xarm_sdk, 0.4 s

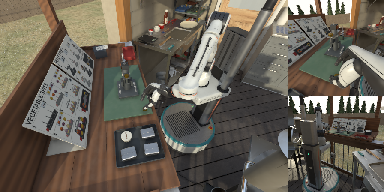R 625 181 1032, 61 -6 -79, -10 -100 0, 27, tips 21 33 177, 22 100 178, 9 62 105, -14 57 93, -30 55 84. Base. Camera 819 696 1649, -25 -66 -71, -94 35 0
arm.set_servo_cartesian([624.8, 181.1, 1031.8, -179.8, -37.8, -5.8])
arm.set_gripper_position(169)
arm.move_thumb(21.2, 32.7, 176.5)
arm.move_index(21.8, 100.3, 177.8)
arm.move_middle(9.2, 61.7, 105.2)
arm.move_ring(-13.8, 56.7, 93.3)
arm.move_little(-30.3, 55.5, 84.4)
base.move(0.0, 0.0, 0.0)

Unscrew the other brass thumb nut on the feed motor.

arm.set_servo_cartesian([624.8, 179.2, 1088.0, -180.7, -29.2, 6.9])
arm.set_gripper_position(171)
arm.move_thumb(21.9, 33.0, 176.5)
arm.move_index(21.6, 100.0, 177.7)
arm.move_middle(9.1, 62.6, 105.2)
arm.move_ring(-13.8, 56.7, 93.4)
arm.move_little(-30.0, 55.5, 84.5)
base.move(-0.1, -0.1, 0.0)
